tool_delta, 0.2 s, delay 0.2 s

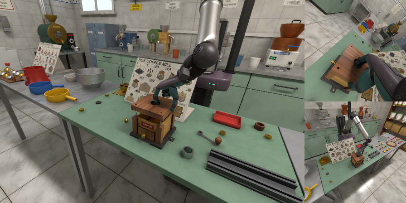R 61 266 497, 0 100 2, -87 -1 50, 44, tips 15 14 125, 24 73 125, 6 73 125, -9 41 58, -21 38 54. Base. Camera 419, 2 45 89, 100 -4 0

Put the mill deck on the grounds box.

R500500506500500500485t504541488i498478494m500481493r500500499l501500500
